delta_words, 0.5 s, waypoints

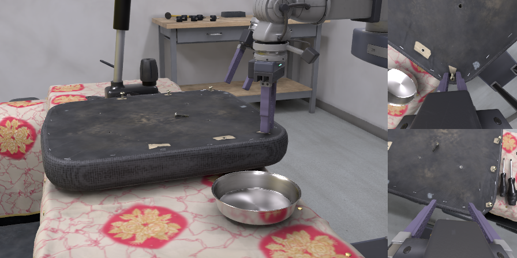R 114 261 1158, -41 88 -22, -47 0 88, 80. L 150 289 874, 0 100 0, 46 0 89, 18. Camera 378, 0 32 95, 100 1 0

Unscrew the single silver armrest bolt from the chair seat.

R right 0 L right 0 cw 65
